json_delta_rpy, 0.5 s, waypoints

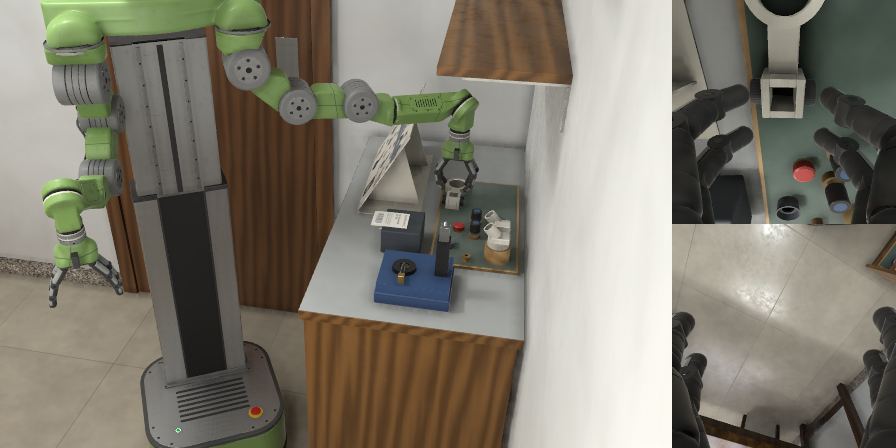R 372 -268 124, 0 0 -100, 0 100 0, 126, tips 18 -74 147, 18 74 147, -18 74 147, -18 -74 147. L 122 794 88, 0 0 -100, 54 84 0, 51, tips 18 33 147, 18 -33 146, -18 -33 147, -18 33 147. Base. Camera 1807 -93 1155, -80 24 -54, 30 95 -1

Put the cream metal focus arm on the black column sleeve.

{"right": {"rotation": {"roll": 0.1, "pitch": 0.1, "yaw": 0.0}}, "left": {"position": {"x": 0.4, "y": -0.6, "z": -38.6}, "rotation": {"roll": 0.0, "pitch": 0.0, "yaw": 0.5}, "thumb": {"thumb_x": 0.1, "thumb_y": -0.1, "thumb_z": -0.2}, "index": {"index_x": 0.0, "index_y": 0.1, "index_z": 0.1}, "middle": {"middle_x": 0.0, "middle_y": 0.1, "middle_z": 0.1}, "ring": {"ring_x": 0.0, "ring_y": 0.4, "ring_z": -0.2}}, "base": {"forward": -0.1, "left": 0.2, "turn_left": 0.0}}
